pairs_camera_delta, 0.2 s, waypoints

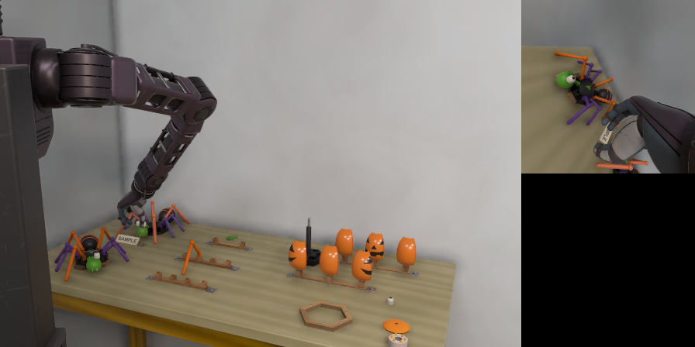R -357 142 1478, 12 83 55, -95 -6 30, 27, tips 12 19 104, 20 59 105, 5 59 105, -9 34 56, -18 33 50. Base. Camera 611, 0 -97 -24

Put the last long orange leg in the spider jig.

position x=+52 y=+4 z=-22 rotation rx=+1.2 ry=+1.5 rz=+0.2 grip=-1 thumb thumb_x=+0 thumb_y=+0 thumb_z=+0 index index_x=+0 index_y=+1 index_z=+0 middle middle_x=+0 middle_y=+1 middle_z=+0 little little_x=+0 little_y=-1 little_z=+0
